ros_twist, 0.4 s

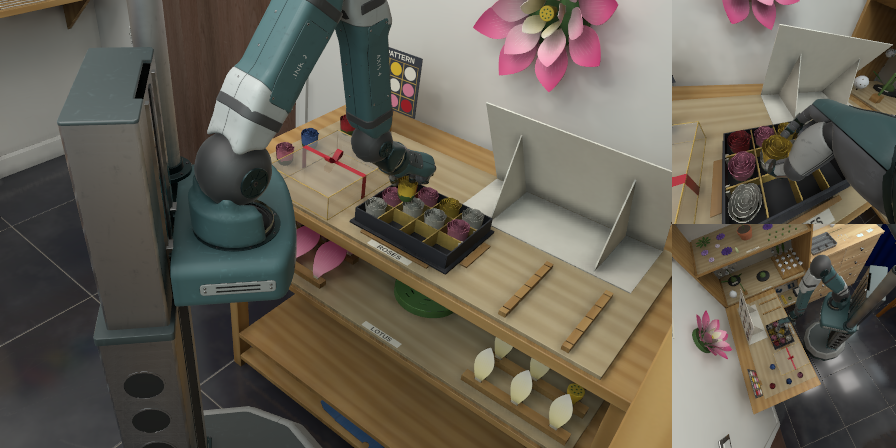R 428 284 136, 2 52 -85, 100 -2 2, 24, tips 15 20 124, 15 74 125, 6 44 68. Base. Camera 67 -822 859, 15 79 -59, 99 -15 5

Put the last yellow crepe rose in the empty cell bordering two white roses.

twist: {linear: {x: -0.035, y: -0.043, z: -0.117}, angular: {x: 0.00, y: 0.01, z: -0.02}}
gripper: {position: 0.009}
thumb: {thumb_x: 0.000, thumb_y: 0.000, thumb_z: 0.000}
index: {index_x: 0.000, index_y: 0.000, index_z: 0.000}
middle: {middle_x: 0.000, middle_y: 0.000, middle_z: 0.000}
cmd_vel: {linear: {x: 0.000, y: 0.000}, angular: {z: 0.000}}
